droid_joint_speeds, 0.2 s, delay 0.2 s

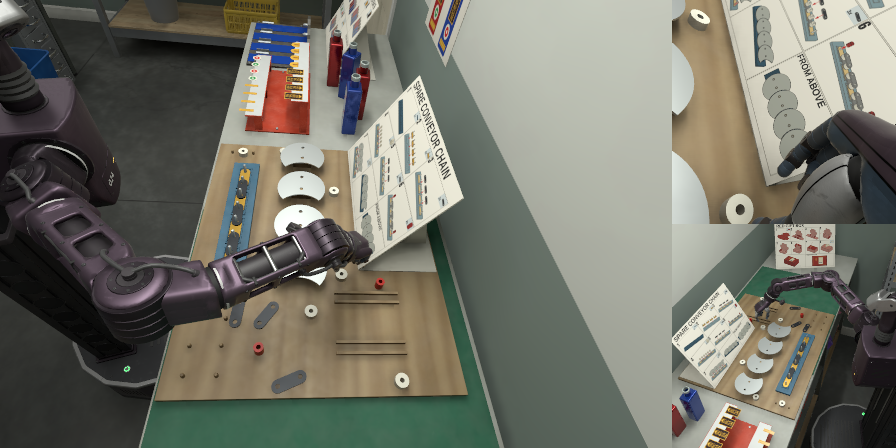R joints 109 62 -114 79 111 -49 -19, 570 -326 904, 0 0 -100, 87 49 0, 22, tips 13 15 104, 13 64 105, 5 36 62, -8 34 55, -18 33 50. Torso joints 545. Base. Camera 371 -671 1527, 27 56 -78, 95 -30 11

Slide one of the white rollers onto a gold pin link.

[-0.15, 0.01, 0.00, 0.03, -0.04, 0.15, -0.01, 0.72, 0.000, 0.000, 0.000, 0.000, 0.000, 0.000, 0.000, 0.000, 0.000, 0.000, 0.000, 0.000, 0.000, 0.000, 0.000, 0.000, 0.000, 0.000, 0.00]
